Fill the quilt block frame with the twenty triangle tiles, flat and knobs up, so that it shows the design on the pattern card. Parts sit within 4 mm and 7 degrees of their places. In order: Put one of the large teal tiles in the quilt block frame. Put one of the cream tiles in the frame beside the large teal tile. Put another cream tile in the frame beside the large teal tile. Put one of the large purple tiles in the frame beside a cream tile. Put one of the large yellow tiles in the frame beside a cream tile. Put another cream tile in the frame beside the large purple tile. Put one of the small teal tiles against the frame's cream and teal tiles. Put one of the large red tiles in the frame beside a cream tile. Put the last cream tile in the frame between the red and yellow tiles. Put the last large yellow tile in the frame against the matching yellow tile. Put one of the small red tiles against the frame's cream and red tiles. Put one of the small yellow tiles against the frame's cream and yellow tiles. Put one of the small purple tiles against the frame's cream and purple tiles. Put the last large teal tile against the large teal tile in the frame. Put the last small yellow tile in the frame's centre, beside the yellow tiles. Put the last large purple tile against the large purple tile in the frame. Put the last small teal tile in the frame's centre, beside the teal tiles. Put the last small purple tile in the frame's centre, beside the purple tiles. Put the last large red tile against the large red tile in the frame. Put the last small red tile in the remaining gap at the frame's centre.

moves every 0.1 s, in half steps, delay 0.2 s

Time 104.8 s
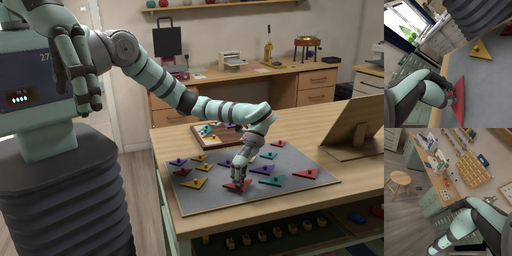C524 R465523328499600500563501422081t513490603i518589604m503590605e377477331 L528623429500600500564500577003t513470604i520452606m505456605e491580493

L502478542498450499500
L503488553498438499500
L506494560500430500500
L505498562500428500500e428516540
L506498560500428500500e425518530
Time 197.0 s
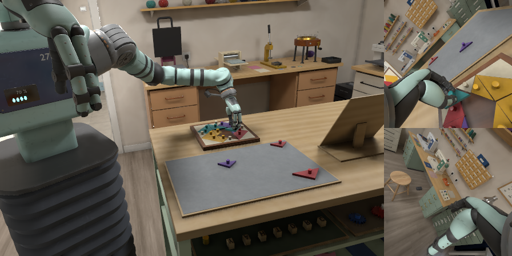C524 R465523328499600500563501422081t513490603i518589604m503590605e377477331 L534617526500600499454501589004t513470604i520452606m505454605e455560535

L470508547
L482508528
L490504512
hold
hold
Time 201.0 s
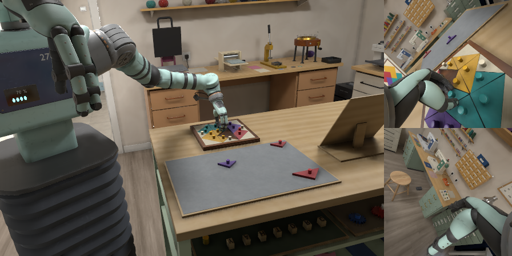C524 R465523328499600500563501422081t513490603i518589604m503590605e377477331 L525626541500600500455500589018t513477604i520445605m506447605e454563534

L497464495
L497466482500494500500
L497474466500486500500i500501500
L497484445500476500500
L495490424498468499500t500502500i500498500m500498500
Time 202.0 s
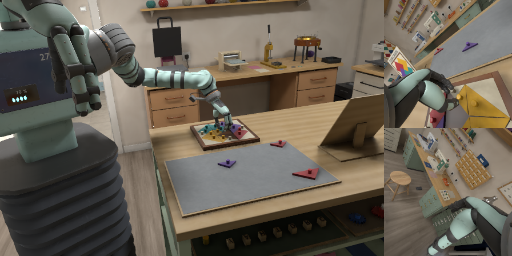C524 R465523328499600500563501422081t513490603i518589604m503590605e377477331 L524618514499600501425499566021t513477604i520444605m506444605e439562536

L497496387498454499500e497566453
L497496389499454498500e504582437
L498496393499454498500e511586420
L498500406498458499500e515580413
L498504420500466500500
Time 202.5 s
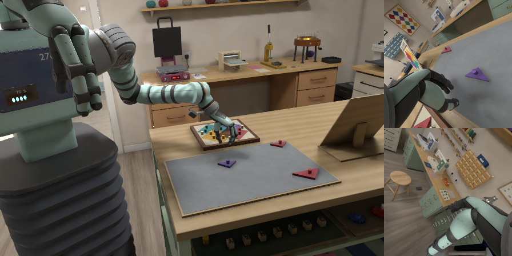C524 R465523328499600500563501422081t513490603i518589604m503590605e377477331 L524618483500600500404500528021t513477604i520444605m506444605e436576525

L496508443500476500500
L497508466500486500500
L498504485500494500500
hold
hold
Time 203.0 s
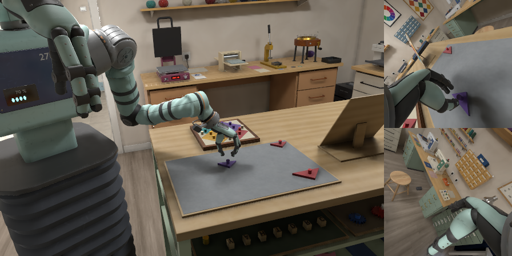C524 R465523328499600500563501422081t513490603i518589604m503590605e377477331 L524620466500600500400500504021t513477604i520444605m506444605e438592506

L498496501
L498498499
L498506499
L498516501
L498520501
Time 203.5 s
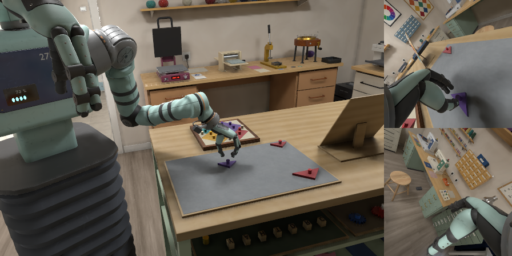C524 R465523328499600500563501422081t513490603i518589604m503590605e377477331 L524621466500600500400500504021t513477604i520444605m506444605e438592505

L498520501t500498500i500502500m500502500
L498516501t500496500i500501500
L498510501t500498500i500501500
L498504499t500496500i500504500m500505500
Lt500496500
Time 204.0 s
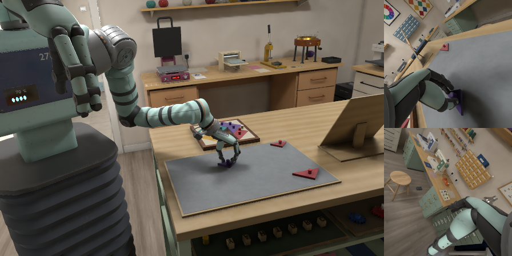C524 R465523328499600500563501422081t513490603i518589604m503590605e377477331 L524626466500600500400500504017t513475604i520445605m506445605e437592504

Li500505500m500505500
L498496501t500496500i500505500m500505500
Lt499496500i500505500m500505500
Lt499496500i500505500m500505500
Lt500499500i500501500m500501500
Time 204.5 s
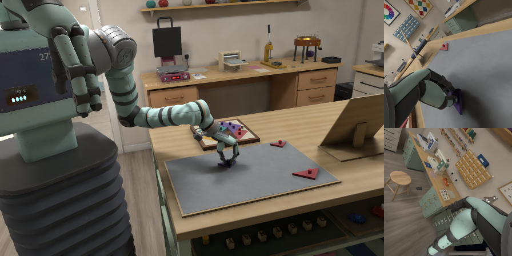C524 R465523328499600500563501422081t513490603i518589604m503590605e377477331 L524627466500600500400500504007t513471605i520451605m506452606e437593504

Lt501494498i499502499m499502498
Lm499502498
Lt500492498i499503499m500504498
Lt500494498m500504499
L498494501t500495499
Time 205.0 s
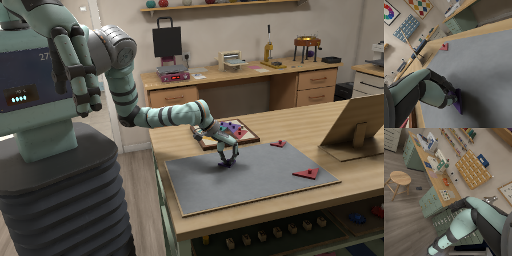C524 R465523328499600500563501422081t513490603i518589604m503590605e377477331 L524627466500600500400500504004t513470605i520452605m505453605e437593504

L498484501
L497472503i500503499m500503499
L501462513501508498500
L502460530500520500500
L501468552500534500500
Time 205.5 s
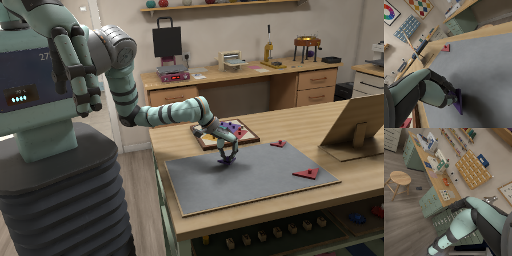C524 R465523328499600500563501422081t513490603i518589604m503590605e377477331 L524623467500600500400500505004t513470605i520453605m505454606e437592505

L505480570500546500500
L506488587499556502500
L507494598499562502500t500494498i499503499e513394591
L510496603500564500500t500493498e518406568
L511496605500564500500e527426545
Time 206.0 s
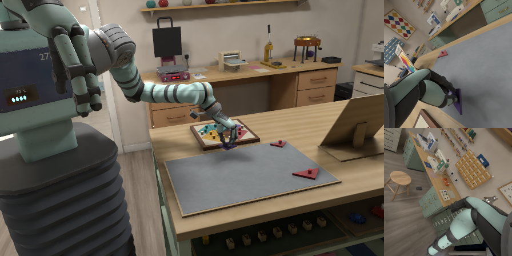C524 R465523328499600500563501422081t513490603i518589604m503590605e377477331 L525618485499600501410499544004t513470605i520453605m506454606e440575526

L512496603500564500500e535456523
L510496601498566499500m500503498e546478507
L510496601498566499500e561488499
L511498599500564500500
L508502588502558501500
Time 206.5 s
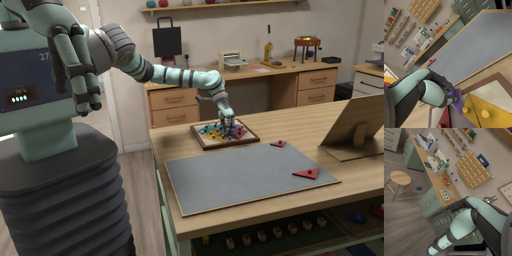C524 R465523328499600500563500422081t513490603i518589604m503590605e377477331 L529618514500600500453500588004t513469605i520453605m506454605e448558537

L506504573502548501500
L503506549502534501500
L500508529504522501500
L498504514
hold
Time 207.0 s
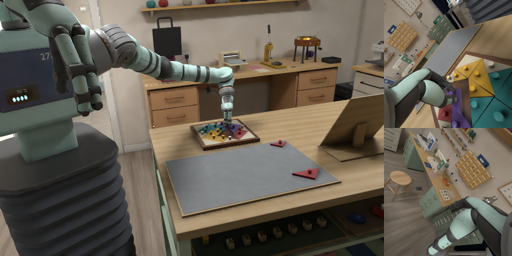C524 R465523328499600500563500422081t513490603i518589604m503590605e377477330 L531619534501600499495501600004t513469605i520453605m506454605e467556534

L496498499
hold
hold
hold
L500506500
L500516500500498500500
